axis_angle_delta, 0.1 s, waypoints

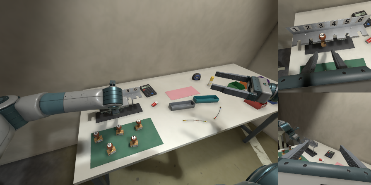R 441 -503 327, 80 60 -7, 60 -80 -2, 128. L 600 -34 118, 55 0 -83, 0 -100 1, 55. Camera 136 -29 603, 74 -24 -62, -31 -95 0

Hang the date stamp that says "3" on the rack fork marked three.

right position: 0.0 0.0 0.0; rotation: -0.88 -0.42 -0.22 0.1
left position: -3.3 0.0 2.9; rotation: 0.68 -0.38 -0.63 0.6
